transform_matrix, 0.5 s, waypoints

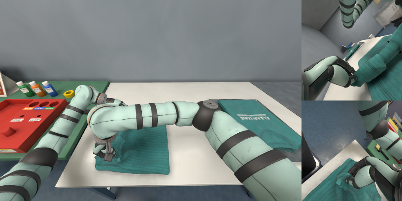R 343 148 101, 0 -37 -93, -1 93 -37, 3, tips 11 33 104, 18 46 104, 3 50 105. L 562 148 101, 0 -40 -92, 0 92 -40, 0, tips 13 -36 103, 17 -49 105, 3 -48 105. Base. Head 0 30. Camera 185 2 520, 75 0 -66, 0 -100 0
right matrix: -1.000 -0.006 -0.005 0.343 -0.004 0.930 -0.367 0.148 0.007 -0.367 -0.930 0.101; gripper: 0.003; thumb: 0.011 0.033 0.104; index: 0.018 0.046 0.104; middle: 0.003 0.050 0.105
left matrix: -1.000 -0.002 -0.001 0.562 -0.001 0.916 -0.400 0.148 0.002 -0.400 -0.916 0.101; gripper: 0.000; thumb: 0.013 -0.036 0.103; index: 0.017 -0.049 0.105; middle: 0.003 -0.048 0.105
base: 0.000 0.000 0.000
head: -0.002 0.524

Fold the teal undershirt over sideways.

right matrix: -1.000 -0.003 0.000 0.343 -0.003 0.911 -0.413 0.165 0.001 -0.413 -0.911 0.052; gripper: 0.000; thumb: 0.017 0.061 0.088; index: 0.017 0.030 0.096; middle: 0.004 0.040 0.101
left matrix: -1.000 0.001 0.000 0.562 0.001 0.889 -0.457 0.164 0.000 -0.457 -0.889 0.051; thumb: 0.017 -0.061 0.089; index: 0.017 -0.029 0.096; middle: 0.004 -0.038 0.100
